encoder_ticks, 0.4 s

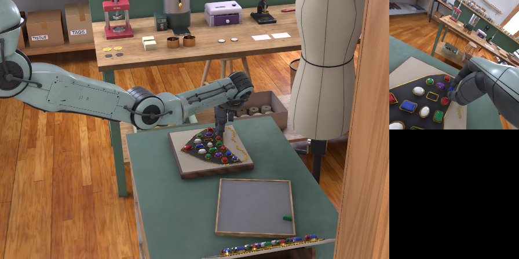R joints -12 53 39 36 -79 -61, 747 277 46, -11 5 -99, 31 95 1, 3, tips 20 39 149, 21 71 150, 8 53 85, -13 49 75. Torso joints 678. Camera 53 -1232 993, 32 81 -49, 92 -39 -3
1912,2650,2486,2462,1154,1351,3,20,39,149,21,71,150,8,53,85,-13,49,75,678

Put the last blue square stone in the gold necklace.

1912,2649,2499,2460,1145,1358,6,20,36,149,21,73,150,8,53,85,-13,49,75,678
